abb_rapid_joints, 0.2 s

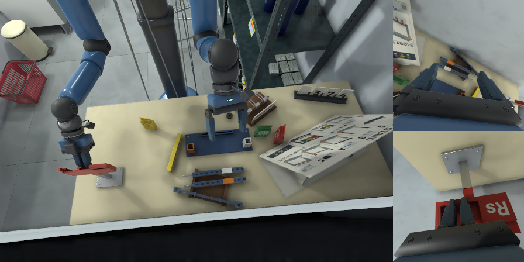R joints 7 1 103 6 -60 -10, 591 -259 147, 70 1 -71, -3 100 -2, 14. L joints 7 4 128 2 -90 -165, 550 261 287, 67 3 -74, 27 -94 20, 94. Torso joints 831. Base. Camera 774 186 848, -39 -3 -92, 6 100 -6
T_ROB_R: MoveAbsJ [7.3,0.8,103.4,6.3,-60.2,-10.4], vmax, fine, tool0;
T_ROB_R: g_MoveTo 14.5;
T_ROB_L: MoveAbsJ [6.5,4.4,127.7,2.3,-90.3,-165.1], vmax, fine, tool0;
T_ROB_L: g_MoveTo 94.0;
Set_torso [831.4];
Set_base [0.0,0.0,0.0];

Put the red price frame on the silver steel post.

T_ROB_R: MoveAbsJ [7.7,0.2,104.1,7.5,-59.8,-10.6], vmax, fine, tool0;
T_ROB_R: g_MoveTo 0.0;
T_ROB_L: MoveAbsJ [6.5,4.4,127.9,2.3,-90.5,-165.1], vmax, fine, tool0;
Set_base [0.3,0.0,0.0];
